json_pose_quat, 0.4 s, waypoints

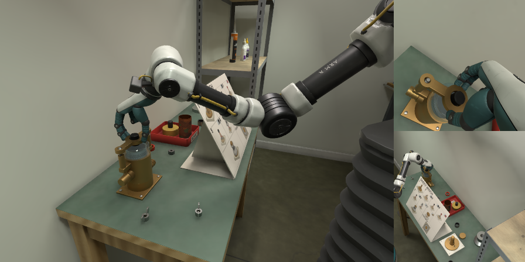R 549 -468 169, 0 0 -100, 72 -69 0, 45, tips 15 18 124, 23 77 126, 6 78 125, -10 42 56, -22 42 51. Base. Camera 607 100 434, -36 -83 -41, -92 40 1
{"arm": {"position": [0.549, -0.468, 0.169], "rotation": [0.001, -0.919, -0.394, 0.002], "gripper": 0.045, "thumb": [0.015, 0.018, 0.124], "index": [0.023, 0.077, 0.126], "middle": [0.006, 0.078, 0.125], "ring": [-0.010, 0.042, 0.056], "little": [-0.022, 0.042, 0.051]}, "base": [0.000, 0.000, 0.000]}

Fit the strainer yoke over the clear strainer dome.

{"arm": {"position": [0.549, -0.468, 0.159], "rotation": [0.001, -0.919, -0.394, 0.001], "gripper": 0.031, "thumb": [0.016, 0.037, 0.120], "index": [0.022, 0.068, 0.124], "middle": [0.006, 0.069, 0.124], "ring": [-0.010, 0.042, 0.057]}}
